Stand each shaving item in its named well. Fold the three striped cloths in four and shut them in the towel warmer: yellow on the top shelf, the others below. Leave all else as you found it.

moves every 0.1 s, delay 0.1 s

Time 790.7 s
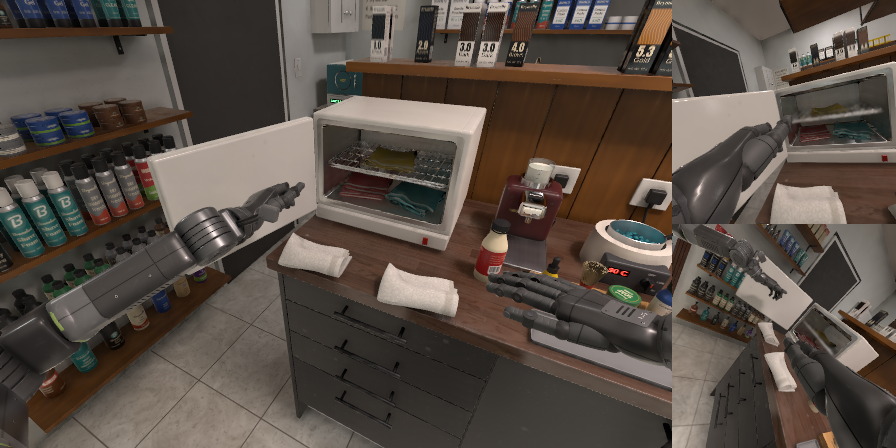C532 R566597326481594528447466578030t556604574i527643597m504653602r482644597l460623585e620527232 L471591400551572546506551414000t564405580i523419605m504416611r487422605l468431591e390591309 E526531

L475489492498501491500e489508480
L473486492499501491500e489506479
L471485492499501491500e489504479
L468489494499500490500e488504477
L465496495498499489500e488503476
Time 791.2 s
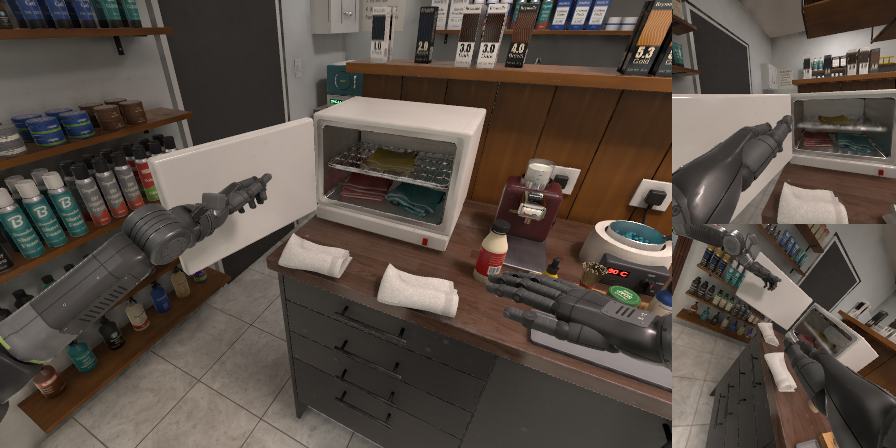C532 R566597326481594529447465578030t556604574i527643597m504653602r482644597l460623585e620526232 L458585396564564543512547412000t564405580i523419605m504416611r487422605l468431591e384594299 E526531

L463499497498498488500e488501474
L462499496499498488500e489500474
L462498494499497489500e489499474
L462497491499496490500e489499473
L462494489499495490500e490496473
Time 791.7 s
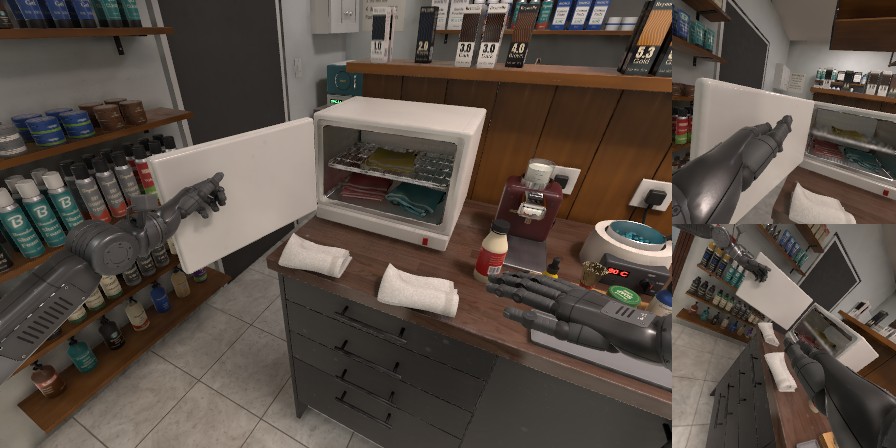C532 R566597326481594529447466578030t556604574i527643597m504653602r482644597l460623585e620527232 L439584394574551544525541412000t564405580i523419605m504416611r487422605l469431591e378595285 E526531

L462491489500495491500e490494473
L465490487500495491500e491493473
L473494480497496492500e492495472
L484498469493499492500e494498467
L493502461490501492500e496499464
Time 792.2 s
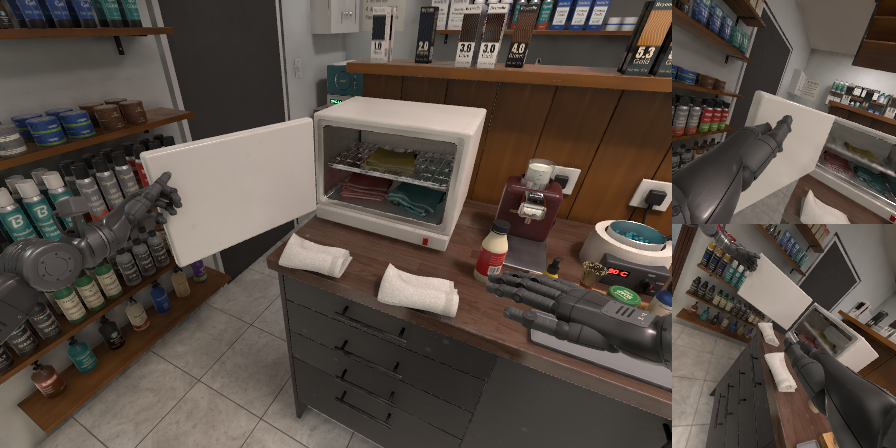C532 R566597326481594529447466578030t556604574i527643597m504653602r482644597l460623585e620526232 L421580386577540550538533414000t564405580i523419605m504416611r487422605l469431591e374593271 E526531

L499502458489503493500e497497463
L502501458489503494500e498495465
L503500461490503496500e499494467
L503500465491503497500e500493471
L504499468492503498500e500491473
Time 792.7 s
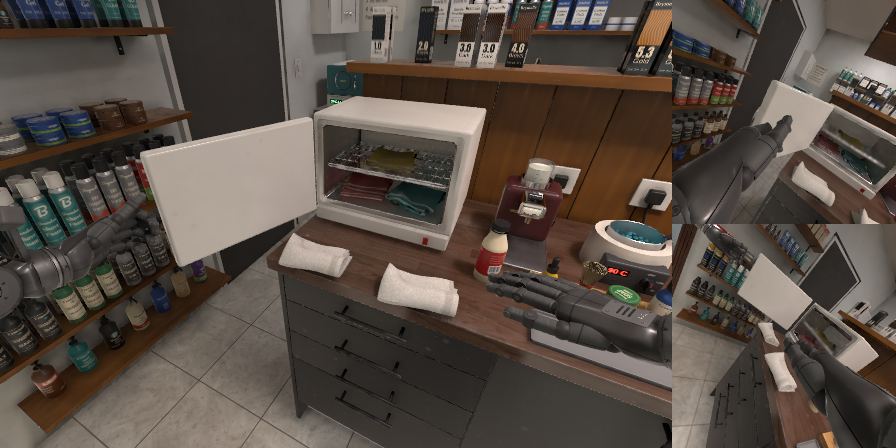C532 R566597326481594529447465578030t556604574i527643597m504653602r482644597l460623585e620527232 L420581366583540540538513408000t564405580i523419605m504416611r487422605l469431591e372591254 E526531

L504499472493502499500e501492478
L505499476493502500500e501492482
L504499481494502500500e501494486
L504499486496501500500e501495489
L503499490497501500500e500495491
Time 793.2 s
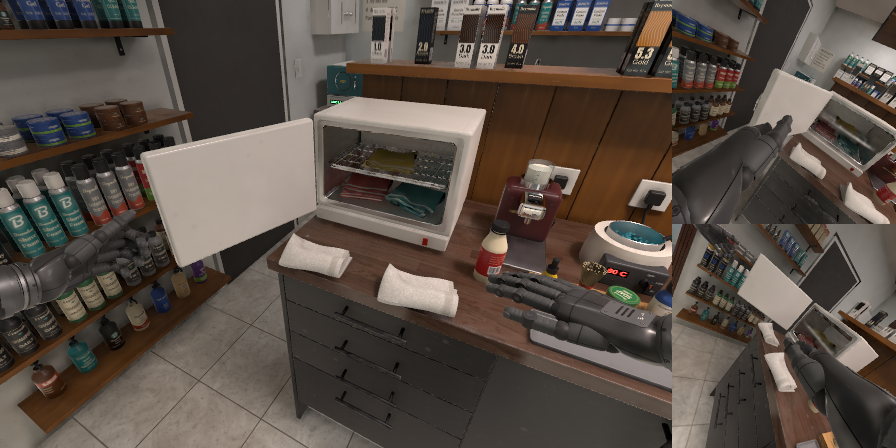C532 R566597326481594529447465578030t556604574i527643597m504653602r482644597l460623585e620526232 L421581353584543533535502406000t564405580i523419605m504416611r487422605l469431591e372587242 E526531

L503499494
L502499498
hold
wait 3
L502500502
hold
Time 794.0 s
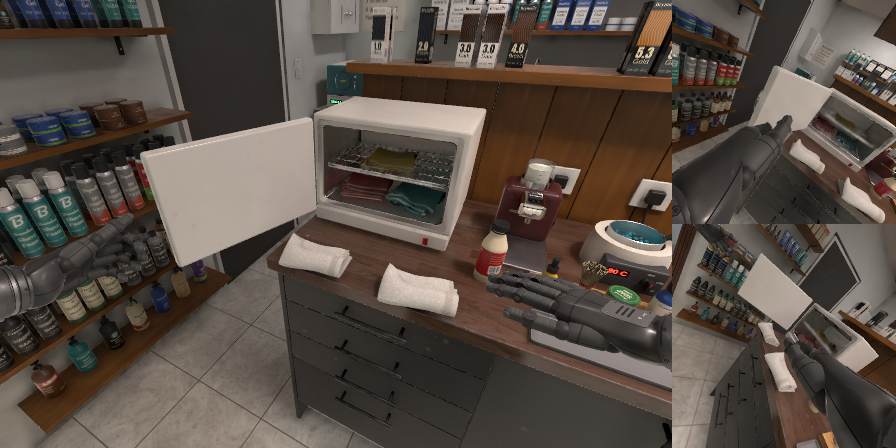C532 R566597326481594529447465578030t556604574i527643597m504653602r482644597l460623585e620526232 L422581350585543531535500406000t564405580i523419605m504416611r487422605l469431591e373586240 E526531

hold
L502499501
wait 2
Lt501501501i500500502
Lt510515510i499496510m500498502r499499502
Lt509545529i499487518m500493507r500494507l500497505
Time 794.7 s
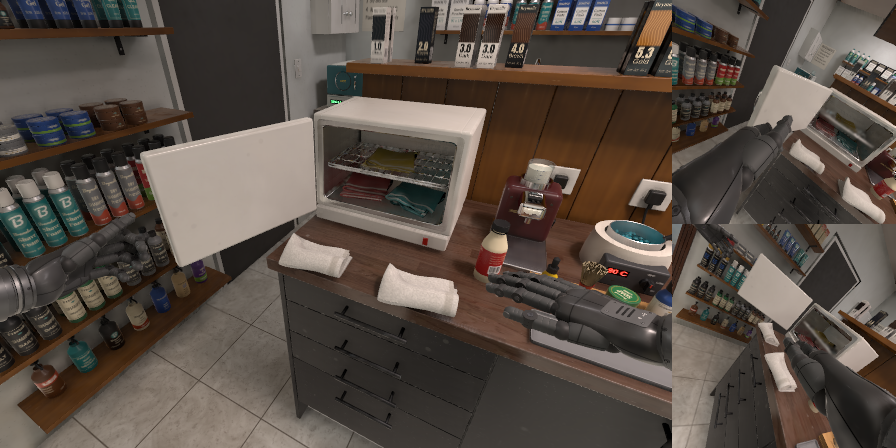C532 R566597326481594529447465578030t556604574i527643597m504653602r482644597l460623585e620526232 L422581351585543531535500406000t565406580i523419606m504416611r487422605l469431591e372586240 E526531

Lt486574541i499476515m500487510r500484513l502486513
Lt445589532i499481507m500482510r501478513l503472512
Lt443565515i499493502m500488506r501482508l502469503
Lt467533501i499502502l502483499
Lt488512497i499501501m500497501r500496501l502497499
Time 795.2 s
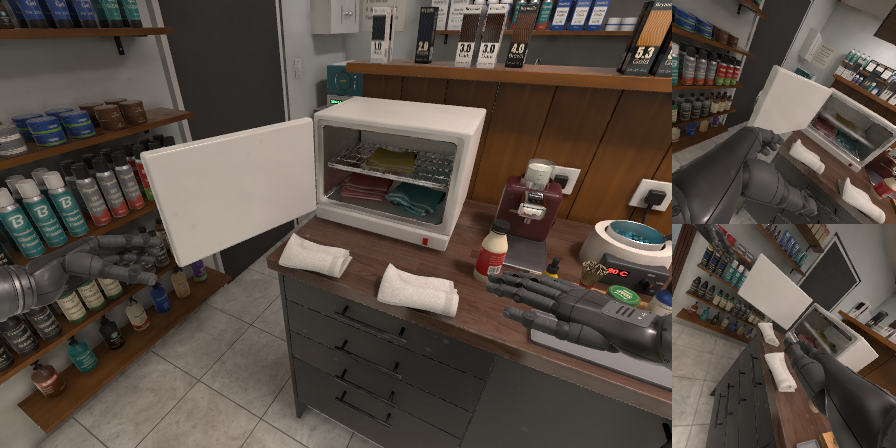C532 R566597326481594529447465578030t556604574i527643597m504653602r482644597l460623585e620526232 L422581351585543531535500406095t523505625i521395624m504396624r488397621l471398603e372586240 E526531

Lt495504499i500499500r500497500l501499500
hold
B500502500
Lt499501500 B501512500
B502526500
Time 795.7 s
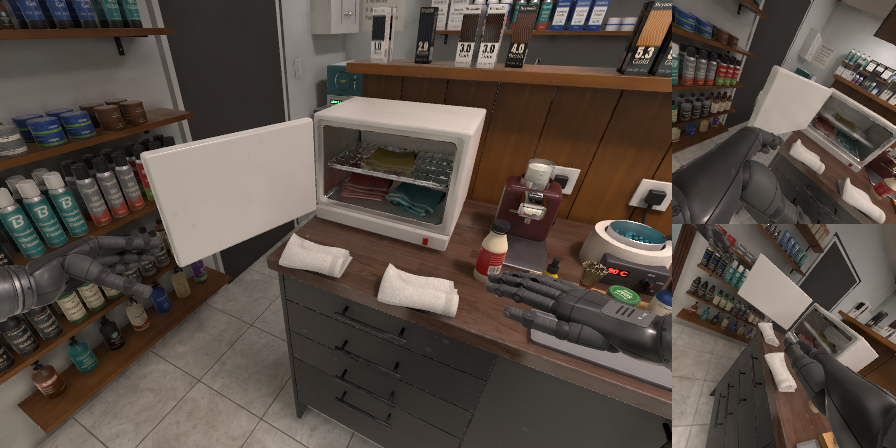C532 R566597326481594529447465578030t556604574i527643597m504653602r482644597l460623585e620526232 L422581351585543531535500406096t515512623i521396625m504394625r488393622l472395602e372586241 E526531

B503539500
B504545500
B504545501
B504538501
B502524500
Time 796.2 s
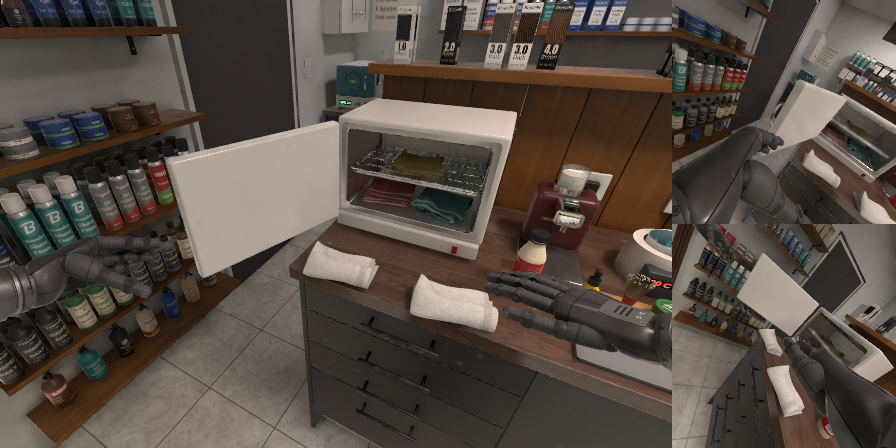C532 R567597326481594528447466578030t556604574i527643597m504653602r482644597l460623585e623526230 L423582351585543531535499406096t515512623i521396625m504394625r488393622l472395602e376586239 E526531

hold
hold
hold
hold
hold
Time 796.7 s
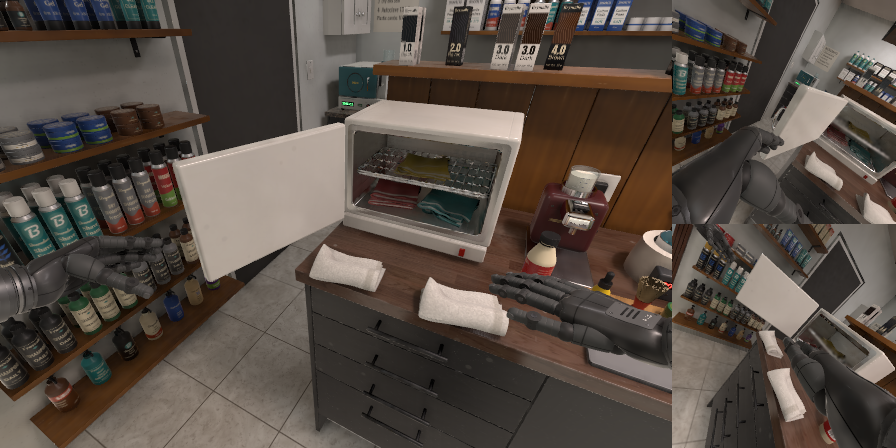C532 R567597326480594529447465577030t556604574i527643597m504653602r482644597l460623585e619527232 L423580351584543531534500406096t515512623i521396625m504394625r488393622l472395602e371585241 E526531

hold
hold
hold
hold
Le501504501
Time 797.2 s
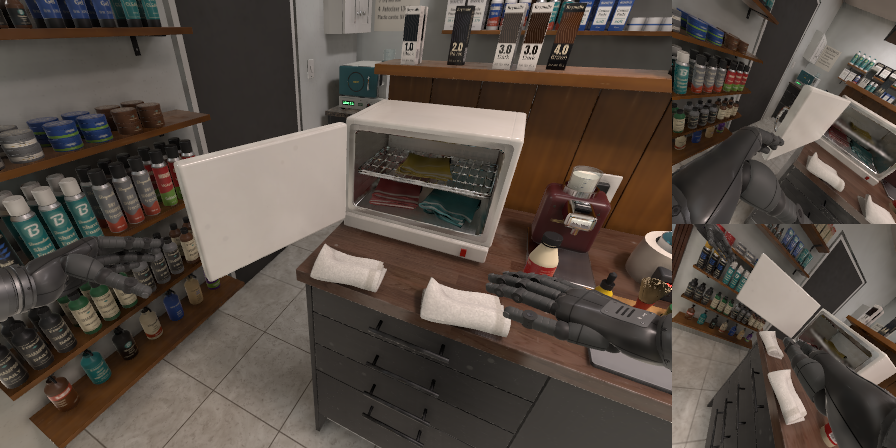C532 R566597326481594529447466578030t556604574i527643597m504653602r482644597l460623585e620526232 L422581351585543531535500406096t515512623i521396625m504394625r488393622l472395602e373586240 E526531

Le505517505
Le509528509
Le512533512
Le514534514
Le515533516
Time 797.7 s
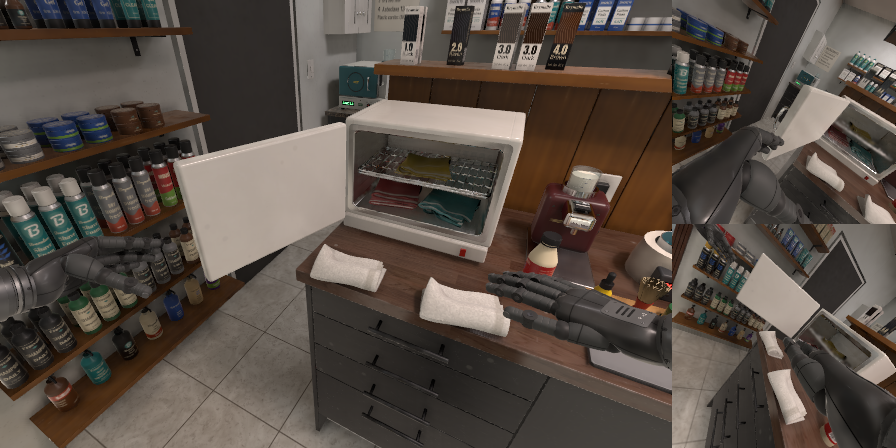C532 R566597326481594529447466578030t556604574i527643597m504653602r482644597l460623585e620526232 L422581351585543531535500406096t515512623i521396625m504394625r488393622l472395602e376595243 E526531

Le516532517
Le517530519
Le519529521
Le520528523
Le521526524
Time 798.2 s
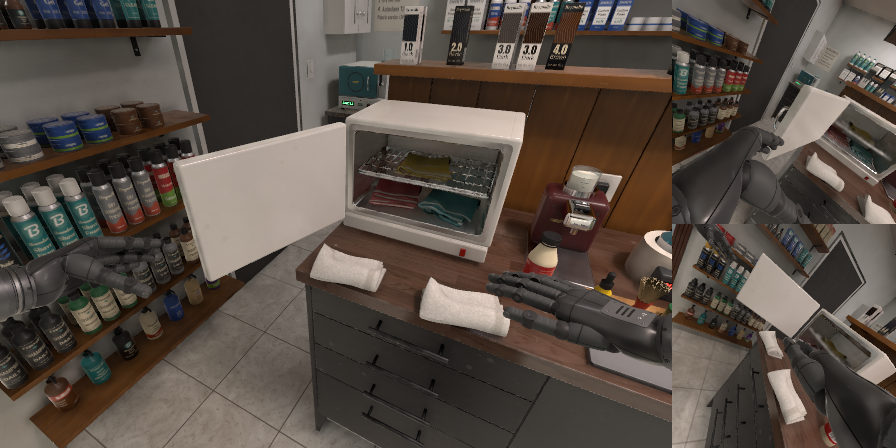C532 R566597326481594529447465578030t556604574i527643597m504653602r482644597l460623585e620526232 L422581351585543531535500406096t515512623i521396625m504394625r488393622l472395602e384611252 E526531

Le522524525
Le523522526
L501499500e524520528
R502500500 L498499502t500495501i500504500m500505500r500504500l500503502e521515527
R505499498 L492499509500502501500t500489501i500510500m500510500r500509500l501507504e509504522
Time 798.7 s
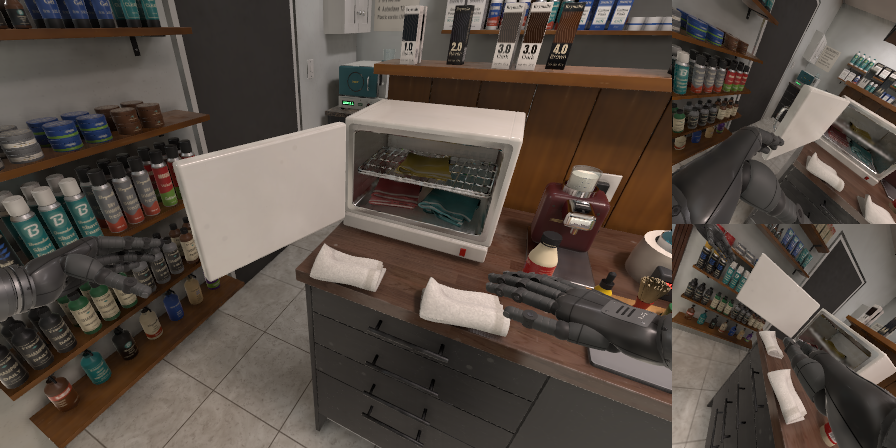C532 R566597326481594529447466578030t556604574i527643597m504653602r482644597l460623585e620526232 L422581351585543531535500406096t515512623i521396625m504394625r488393622l472396602e396623265 E526531

R509498496 L486498516500505501500t500486501i500510500m500513500r500512500l501508504
R512497493 L478498524500507500500t500489501i500508499m500513500r500511500l501509504
R515496492 L472498529500509500500i500508499m500512500r500512500l500509504
R517496490 L467498535500510501500t500496498i500505500m500505500r500511500l500508503
R520496490 L466497539500511501500t500492499i500505500m500505500r500505500l500507501
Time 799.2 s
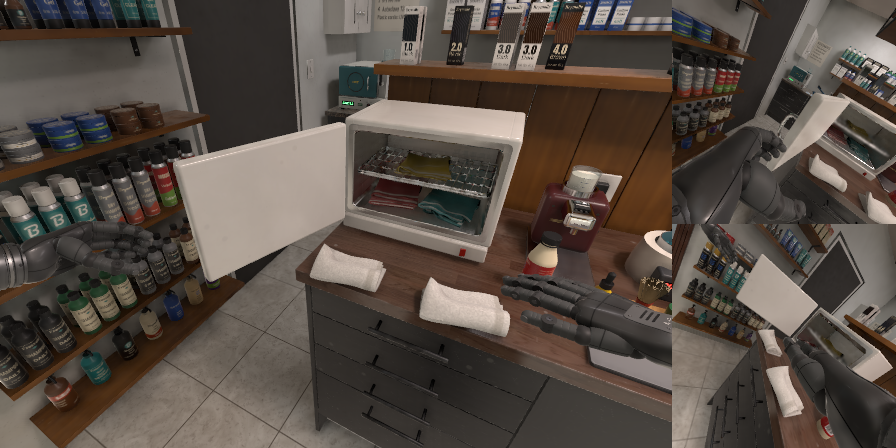C532 R571596323481594529447465578030t556604574i527643597m504653602r482644597l460623585e622528227 L412581361588543521523500403069t515497625i521412625m504413625r488412622l472409608e394620276 E526531

R520496489 L469498543500512500500t500497500i500504500m500502500r500503500
R521496490e506510481 L474499547500513500500i500501500m500501500r500501500l500501500
R520496490e507513480 L481500549500513500500t500496500i500502500m500501500
R519497490e507515480 L489500547500511501500t501483499i500507500m500504500
R517496490e505513483 L502500542501508501500t500499500i500501500m500501500l500501500
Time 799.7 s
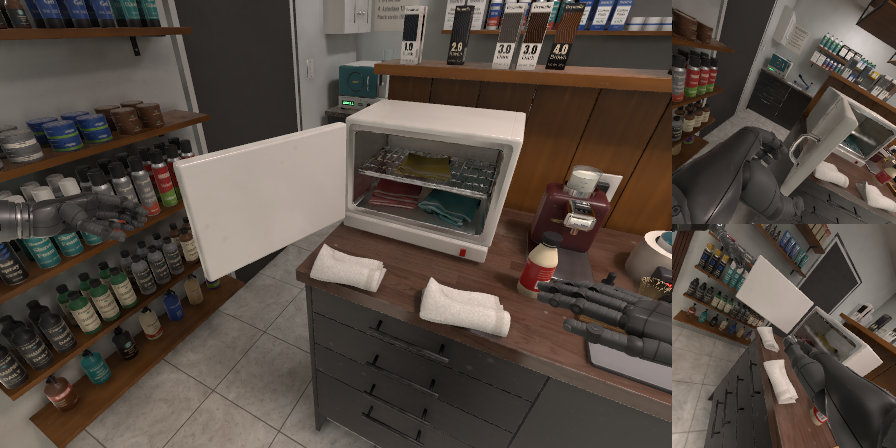C532 R581594318481594529447465578030t556604574i527643597m504653602r482644597l460623585e625533217 L398581383590543500500499400059t515490624i521416625m504416625r488416622l473414609e385599295 E526531

R516497491e504512485 L514500538501506501500t500503500i500499500
R515496492e503512487 L521501534500505500500m500499500e517479533
R515497492e503512488 L522500532500504500500e522483534
R513497493e502509490 L522500527500503500500
R509498495e502509492 L517499520500502501500
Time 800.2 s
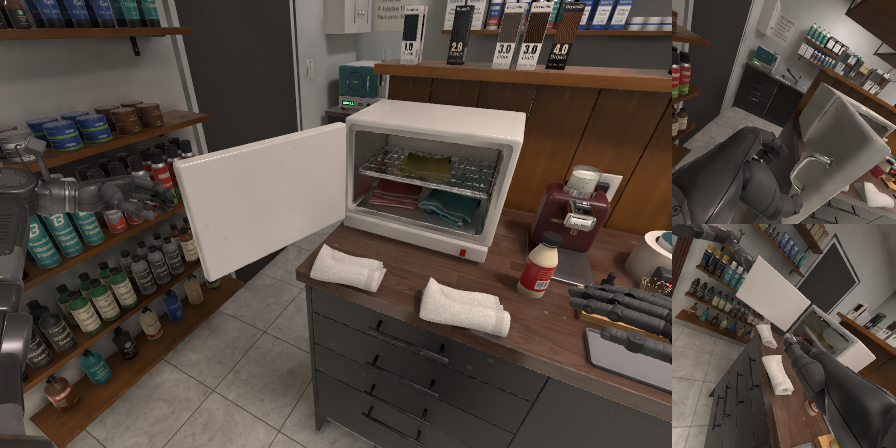C532 R588593313481594529447465578030t556604574i527643597m504653602r482644597l460623585e627539209 L405581401590543490489500401057t515489624i521417625m504417625r488416622l473415609e389583313 E526531

R506499496e501505495 L511499512
R503499497e500501498
hold
L500498499
hold
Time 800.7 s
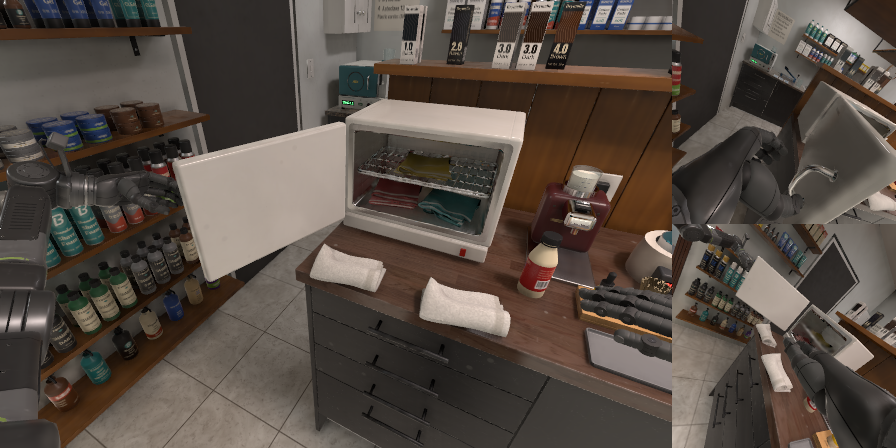C532 R590592312481594529447466578030t556604574i527643597m504653602r482644597l460623585e628541206 L409582405589544489487500401057t515489624i521417625m504417625r488416622l473415609e394580319 E526531

hold
hold
hold
R501500500 L500498498
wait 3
L502499499
L504500499
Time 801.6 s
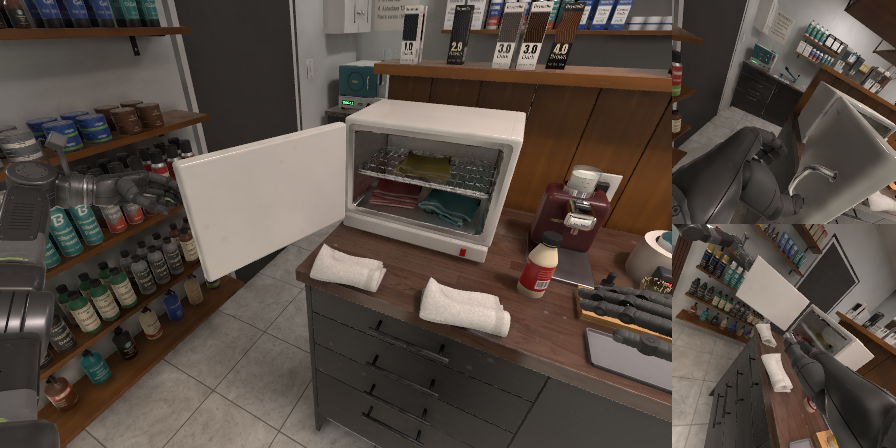C532 R590593313481594529447466578030t556604574i527643597m504653602r482644597l460623585e628541207 L408581405589544489488500401057t515489624i521417625m504417625r488416622l473415609e394580319 E526531

L506502498
L506502498
L506502499
L506501499
L507502499500501499500
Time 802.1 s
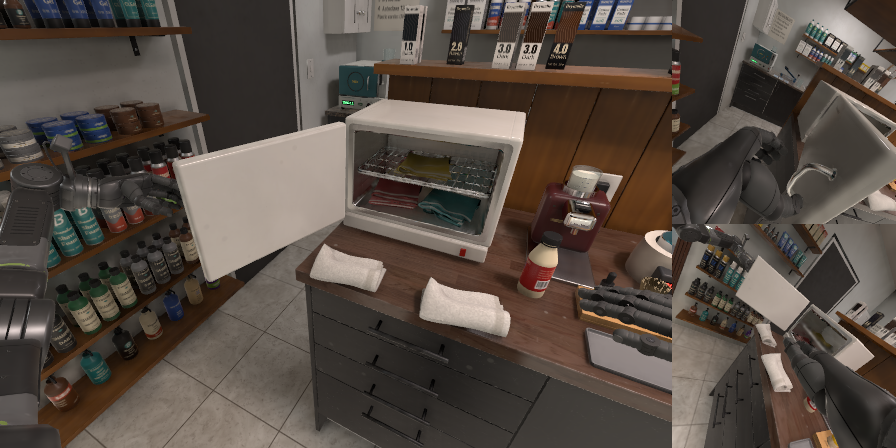C532 R590593313481594529447466578030t556604574i527643597m504653602r482644597l460623585e628541207 L410583405589544489488500401057t515489624i521417625m504417625r488416622l473415609e394582318 E526531

L507501499
L506502499
L506502499
L506502499
L506501499
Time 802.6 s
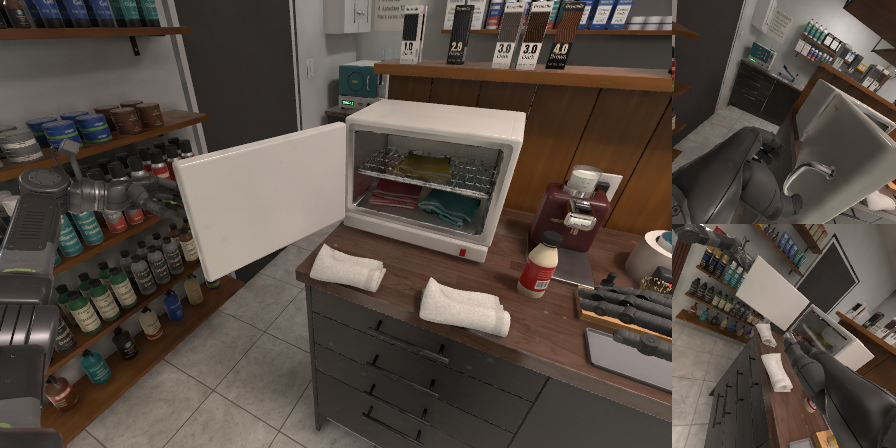C532 R590593313481594529447466578030t556604574i527643597m504653602r482644597l460623585e628541207 L413584405589543488487500401057t515489624i521417625m504417625r488416622l473415609e394584317 E526531

L506502498
L506502498
L506502499
L506501499
L506501499
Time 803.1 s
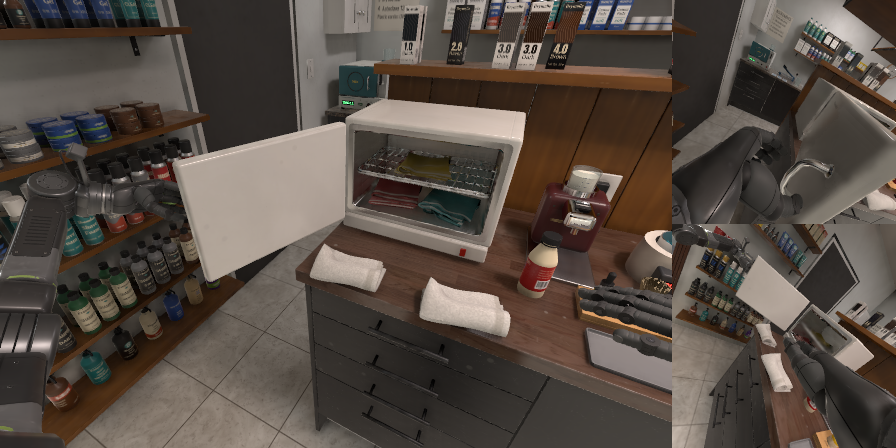C532 R590593313481594529447466578030t556604574i527643597m504653602r482644597l460623585e628541207 L416586404589543488487500401057t515489624i521417625m504417625r488416622l473415609e394587316 E526531

L506502499
L506502499
L506502499
L506501499
hold
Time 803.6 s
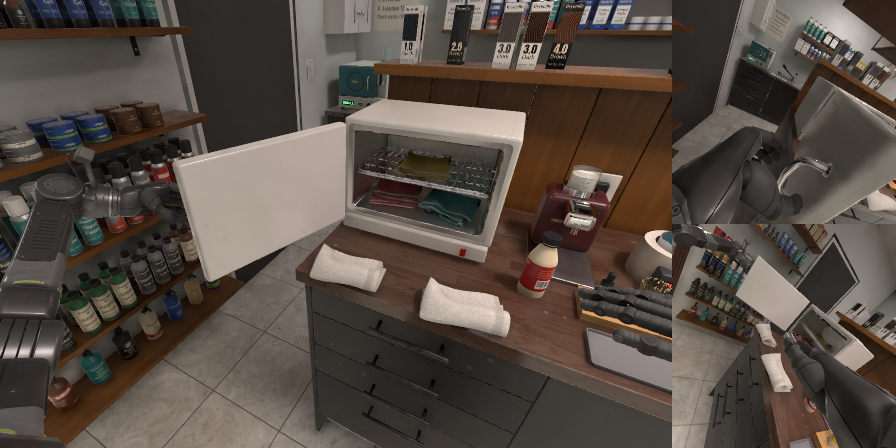C532 R590593313481594529447466578030t556604574i527643597m504653602r482644597l460623585e628541207 L418587404589543488487500401057t515489624i521417625m504417625r488416622l473415609e395589315 E526531

L502499499
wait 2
Lt500495500i500505500m500504500r500504500l500504500
Lm500505500r500505500
Lt500495500i500505500m500505500r500505500l500504500
Lt500496500i500505500m500505500r500505500l500504500
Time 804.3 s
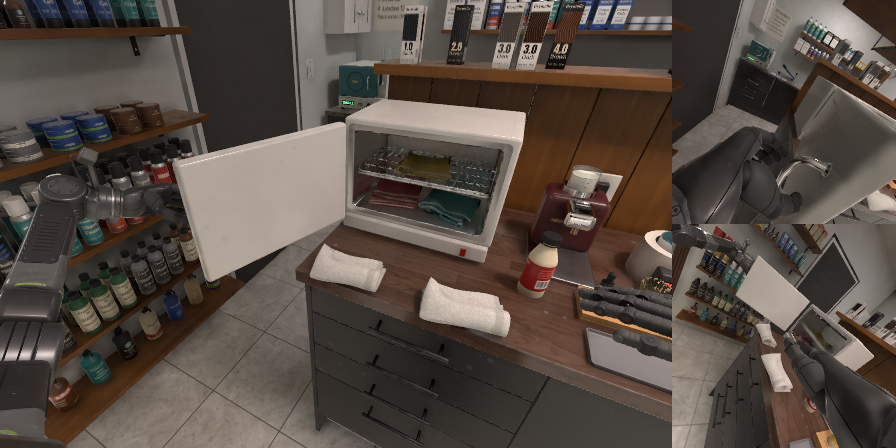C532 R590593313481594529447466578030t556604574i527643597m504653602r482644597l460623585e628541207 L419588404589543488487500401051t515486624i521421625m504420625r488419622l473418610e395590315 E526531

Lt500496500i500505500m500505500r500505500l500504500
Lt500496500i500505500m500505500r500505500l500504500
Lt500496500i500505500m500505500r499505500l500504500
Lt500496500i500505500m500505500r499505500l500504500
Lt500496500i500505500m500505500r500505500l500504500
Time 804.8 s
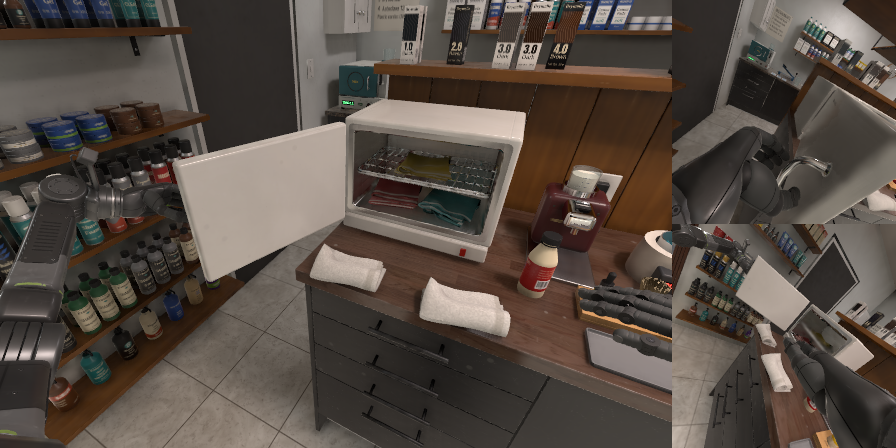C532 R590593313481594529447466578030t556604574i527643597m504653602r482644597l460623585e628541207 L419588404589543488487500401037t515480624i521428625m504428625r488427622l472424609e395590315 E526531

Lt500496500i500505500m500505500r500506500l500504500
Lt499496500i500505500m499505500r500506500l500504500
Lt499495500i500505500m499505500r500506500l500505500
Lt500495500i500505500m500505500r500506500l500505500
Lt500495500i500505500m500505500r500506500l500506500
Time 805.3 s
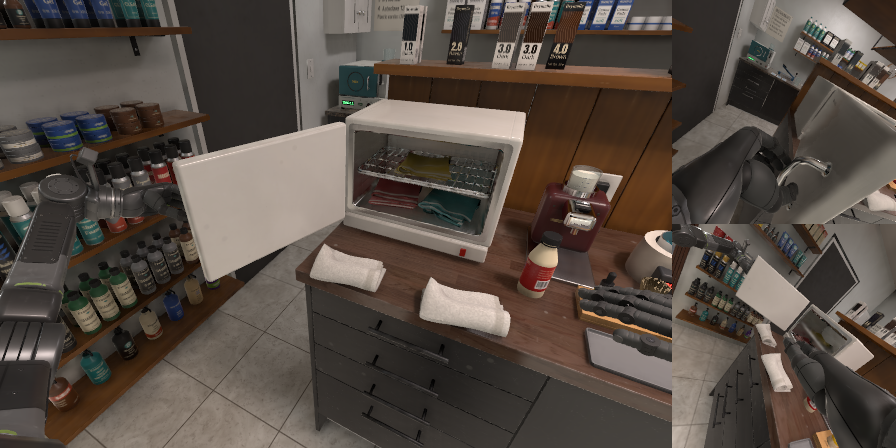C532 R590593313481594529447466578030t556604574i527643597m504653602r482644597l460623585e628541207 L419588404589543488487500401023t515474625i521436625m504436625r487436622l472431610e395590315 E526531

Lt500495500i500505500m500505500r500506500l500506500
Lt500495500i500505500m500505500r500506500l500506500
Lt500495500i500505500m500505500r500506500l500506500
Lt500495500i500506500m500506500r500506500l500506500
Lt500499500i500501500m500501500l500507500
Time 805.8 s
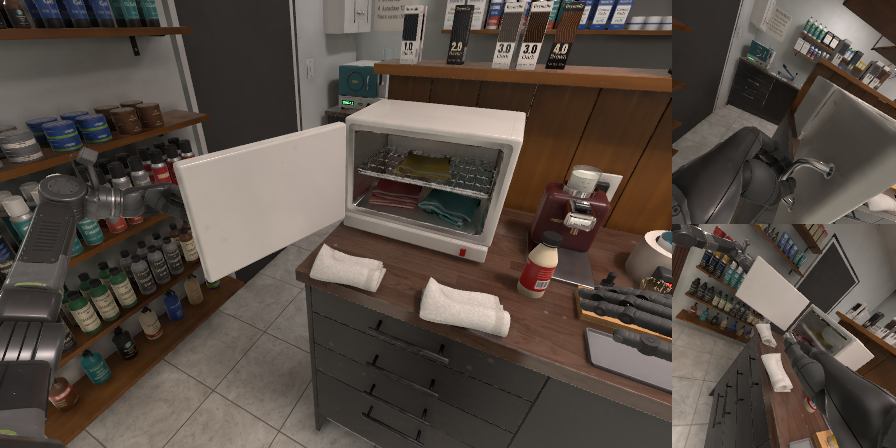C532 R590593313481594529447466578030t556604574i527643597m504653602r482644597l460623585e628541207 L419588404589543488487500401009t515467625i521443626m504443626r487445622l472440610e395590315 E526531

Lt501491497i500505498m500502498
Lt502481493i499509496m501504497
Lt503474489i499514494m501507496
hold
Li499515494m500509496r500501500l501501500
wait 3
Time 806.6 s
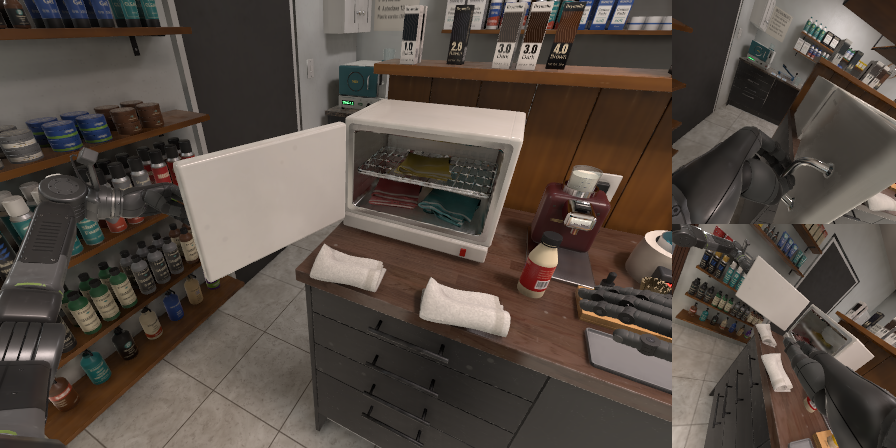C532 R590593313481594529447466578030t556604574i527643597m504653602r482644597l460623585e628541207 L419588404589543488487500401004t515463624i522445626m503443625r487450622l473448610e395590315 E526531

hold
L502498497
L506499492501499500500
L511499486501498500500
L515499479500498500500
L519499475500497500500
L523499473500497500500
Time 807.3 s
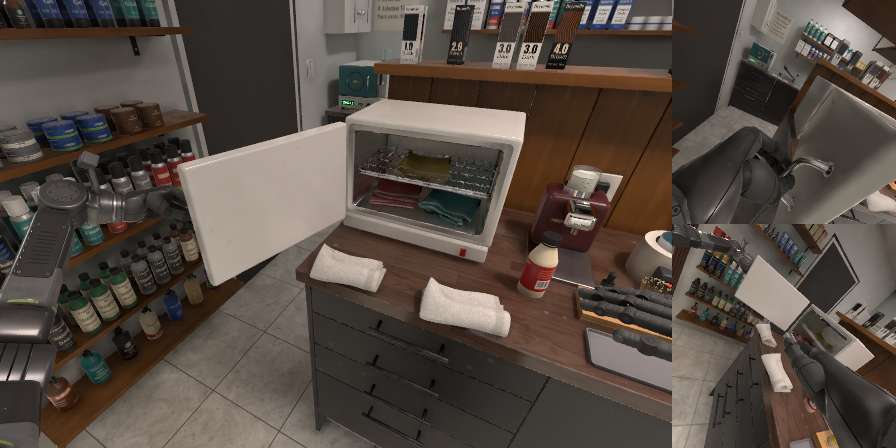C532 R590593313481594528447466578030t556604574i527643597m504653602r482644597l460623585e628541207 L423588400590544491489501401004t515463624i522444626m503444625r487450622l473448610e392595309 E526531

L525499472500497500500
L527499473499497500500
L527499474499497500500
L528499475500497500500
R501499499 L529499475500497499500
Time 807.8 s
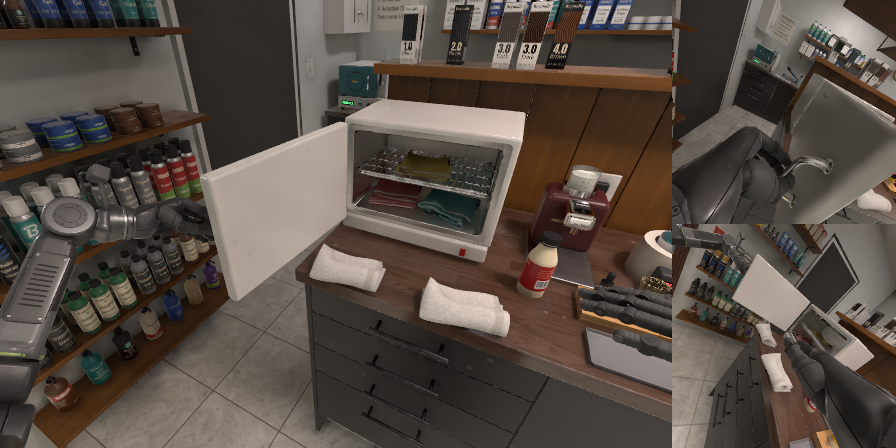C532 R590593313481594528447466578030t556604574i527643597m504653602r482644597l460623585e628541207 L435588387590544497496500400004t516463624i522444626m503444625r487450622l473448610e390606296 E526531

L530499476500496499500
L530499477500496500500t501478491i498516493
L531499479500495500500
L533499481499494499500
L534499483499492499500
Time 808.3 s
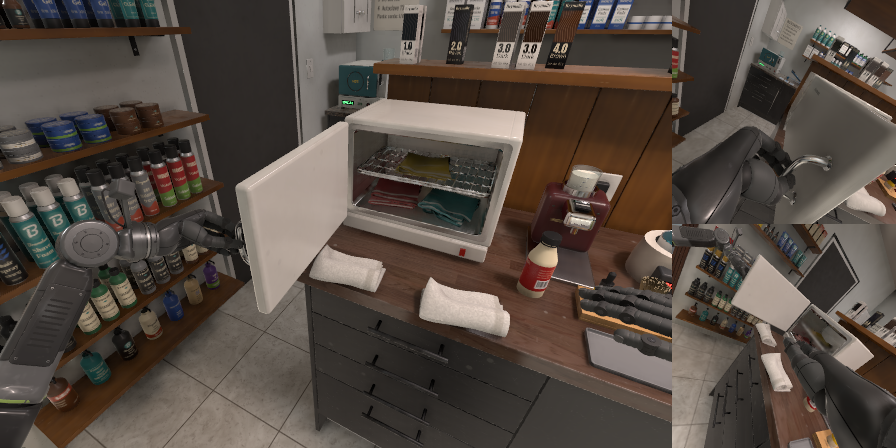C532 R590593312481594528447466578030t556604574i527643597m504653602r482644597l460623585e627541207 L450588377590544504504501400004t516463624i522444626m503444625r487450622l473448610e391613288 E526531

L536499485499492499500
L537499487500492500500
L537499490500493500500
L537499492500495500500
L537499494500496499500t501475490i498513494m501506498
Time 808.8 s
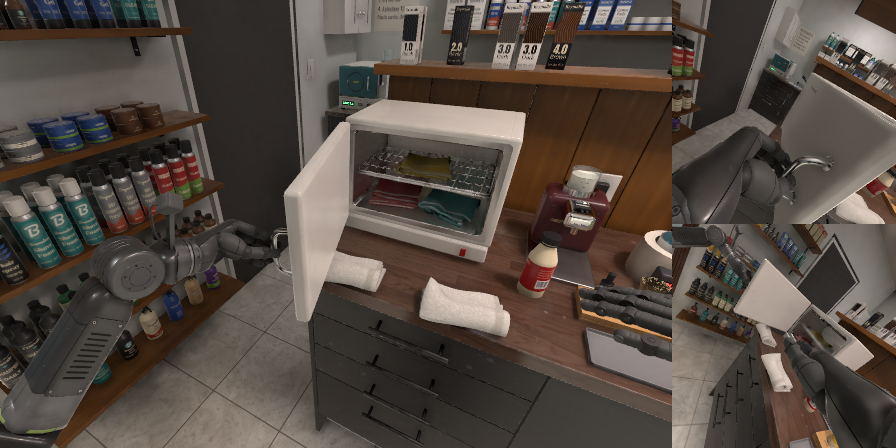C532 R590592313481594529447465578030t556604574i527643597m504653602r482644597l460623585e628541207 L468588370588544517518500402003t516464624i522446625m503445624r487450622l473448610e395617288 E526531

L537499496500496499500
L538499498500496500500
L537500500500496500500
R500500501 L537500502500496500500t503477490i500508497r501503498
L537500504500496500500
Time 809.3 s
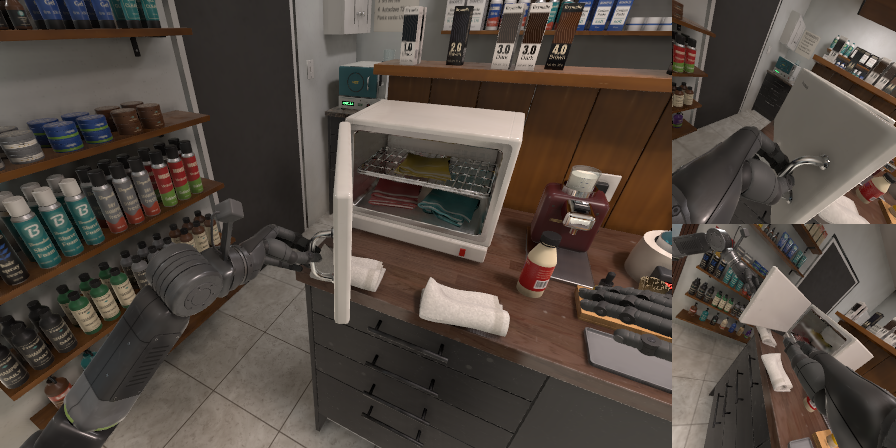C532 R590592313481594529447465578030t556604574i527643597m504653602r482644597l460623585e628541207 L487588368587543523525500403000t514463624i520450623m504446624r487450622l473448610e406622296 E526531

L537500506500496500500
L536500508499496500500i500506497r501503499
L534500510499496500500i500505498
L529499511500497500500t504475490m500503499
L522499511i500504499r500502499
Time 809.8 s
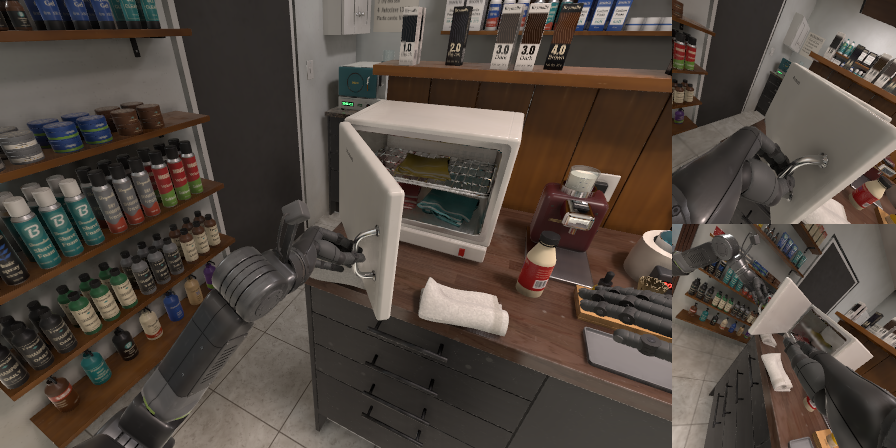C532 R590593313481594529447465578030t556604574i527643597m504653602r482644597l460623585e627541208 L506588368586543528531500405000t514465624i520452623m504447624r488451621l473448610e425626305 E526531

L514499509500500499500
L508500508500502499500
L502500507
hold
Li500503498
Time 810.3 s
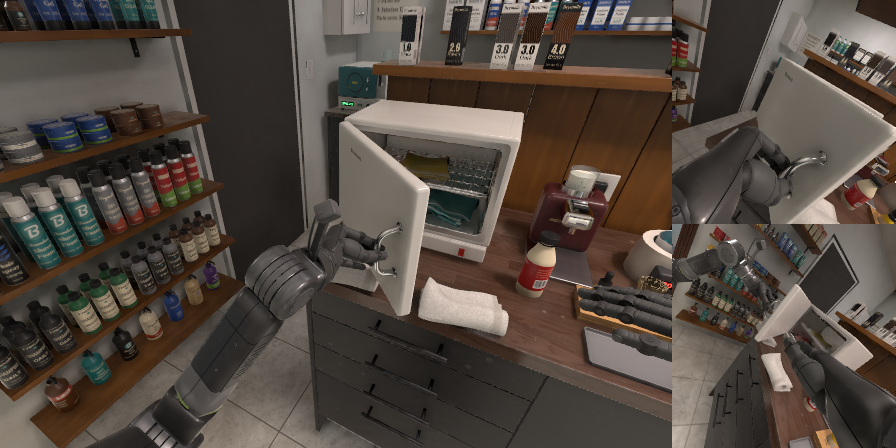C532 R590593313481594529447465578030t556604574i527643597m504653602r482644597l460623585e627541208 L514588369586543528530500405000t514465624i520452624m504447624r487451621l473448610e432626307 E526531

hold
hold
L501500506
L506500506499500500500t504474489
L513500505499501501500
L518501505499501501500i500503499
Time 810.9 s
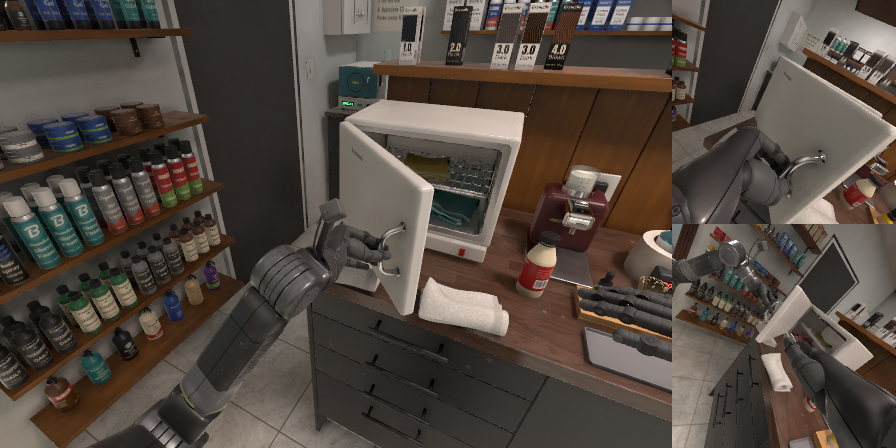C532 R590593313481594529447465578030t556604574i527643597m504653602r482644597l460623585e627541208 L516588369586543527530500405000t514464624i520452623m504447624r487450621l473448610e434626308 E526531

L523501505499499500500
L526501506499498500500m500504498
L528501507499497500500r501505498
L528501508499497500500m501506497
L527501508499497499500t503477490i499505498
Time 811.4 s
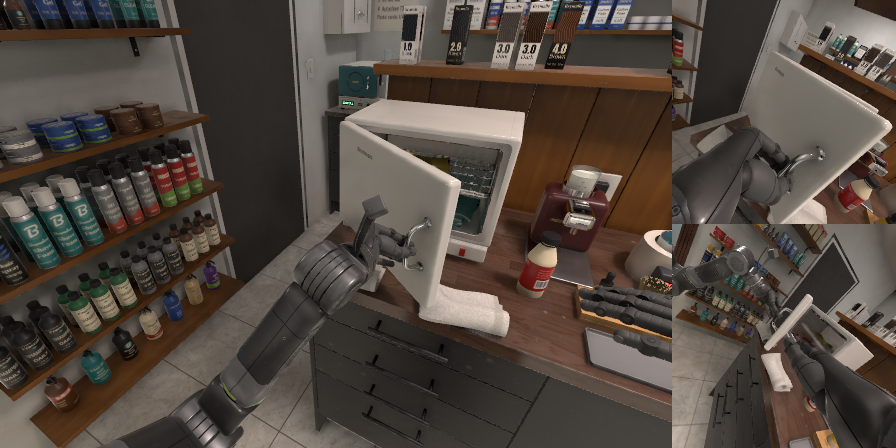C532 R590593313481594529447465578030t556604574i527643597m504653602r482644597l460623585e627541207 L529588371584544530533501406000t515462623i521450624m504446625r487448622l473448610e446625310 E526531

L526501509499498499500
L526500510499498499500
L527500510499497499500r502507497
L526500511499497499500
L526500511500497499500t502478491
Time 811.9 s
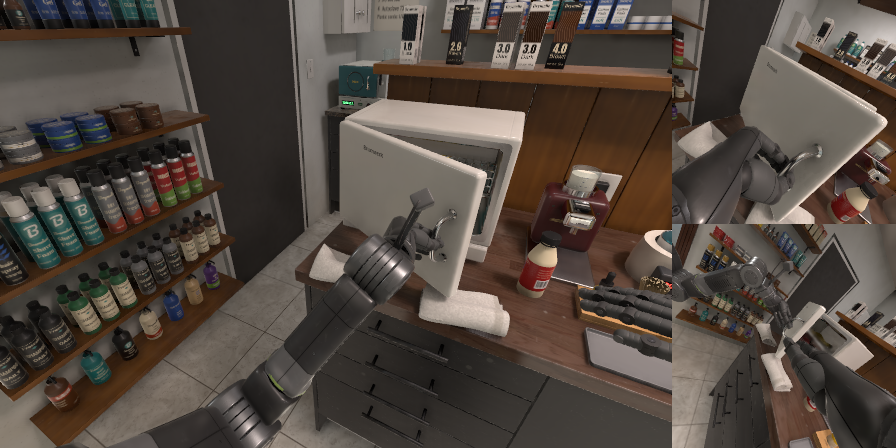C532 R590593313481594529447465578030t556604574i527643597m504653602r482644597l460623585e627541207 L543588377582545535538501408000t516461623i520450624m505446625r487447622l473448610e460622312 E526531

L525500511500497499500
L525500512500497499500
L525500513499498499500
L525500514499497499500
L524500515500496499500
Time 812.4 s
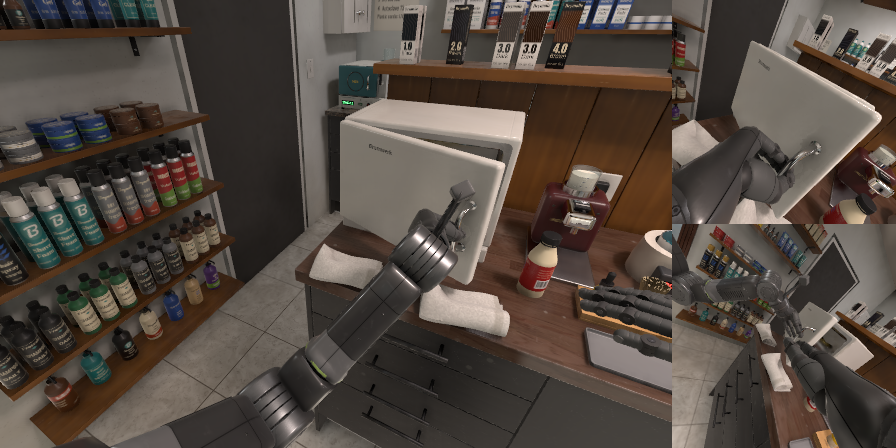C532 R590593312481594529447466578030t556604574i527643597m504653602r482644597l460623585e627541207 L555588385580545539544501410000t516461623i520450624m505445625r488447622l473448610e472617313 E526531

L524499516500496498500
L523499517500495498500
L521499517500495498500
L518499516500495498500
L515498514500496498500t500480491i500505498r501508496
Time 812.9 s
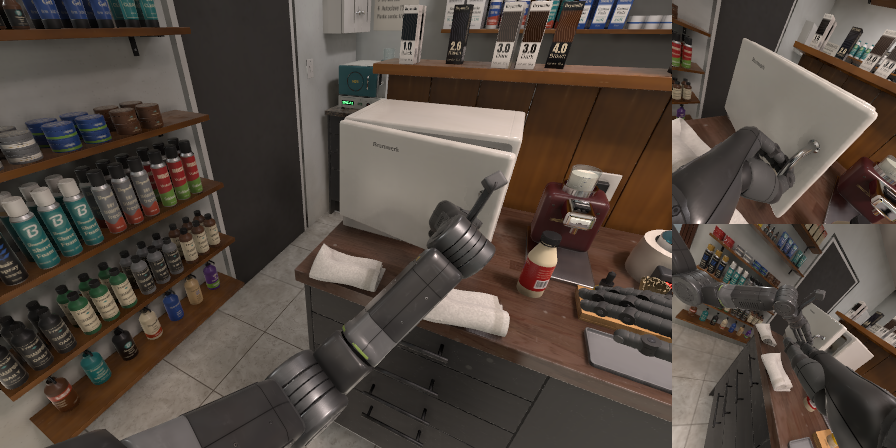C532 R590593312481594529447465578030t556604574i527643597m504653602r482644597l460623585e627541206 L566588394576545547552503414000t517461623i520450624m505445625r488447622l473448610e483609315 E526531

L511498510
L507498507500499498500
L504498503i500509496r502507497
L501498501
hold
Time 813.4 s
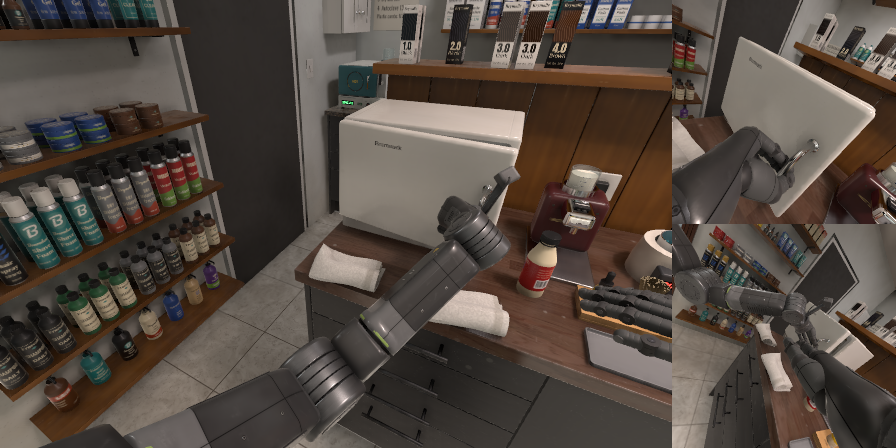C532 R590593312481594529447465578030t556604574i527643597m504653602r482644597l460623585e627541206 L570588399574545550555503417000t516461623i521450624m505446625r487447621l473448610e489603315 E526531

hold
Lr501507497
L500498500e498497503
L501498500e497495506
L501498501t500481492r501506497e498495506
L502498501500500498500e499494506
L502498502e499493506
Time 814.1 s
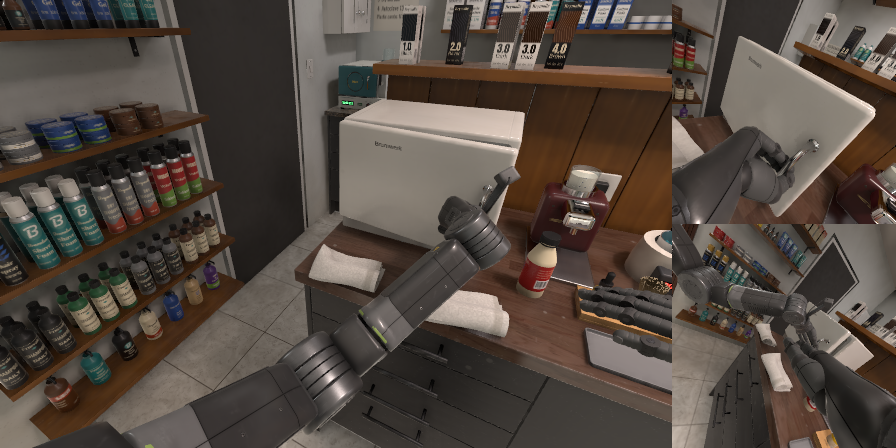C532 R590593312480594529447465578030t556604574i527643597m504653602r482644597l460623585e627541206 L571588399574545550555503417000t516461623i521450624m505446625r488446621l473448610e488602317 E526531

L502498502500499499500t500480491i499509496m500507497r501506497l500502500e500492506
L502498503e501492506
L502498503m500507497e500492506
L502497503499500499500i498509496r501505498e500492505
L502498503499499499500e501491504
